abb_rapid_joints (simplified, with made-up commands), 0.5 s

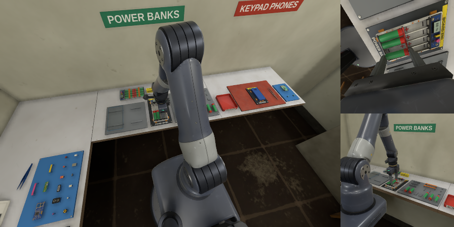R joints -5 43 101 -2 32 -77, 479 33 841, 8 -1 -100, 99 -11 8, 64. Torso joints 512. Base. Camera 9 132 1525, 53 -17 -83, -31 -95 0
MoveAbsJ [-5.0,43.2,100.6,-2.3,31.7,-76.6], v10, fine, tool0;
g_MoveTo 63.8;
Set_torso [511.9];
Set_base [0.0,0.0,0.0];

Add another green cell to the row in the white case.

MoveAbsJ [-5.7,43.8,100.3,-2.0,31.2,-76.2], v20, fine, tool0;
g_MoveTo 56.0;
Set_base [-0.1,-0.1,0.0];
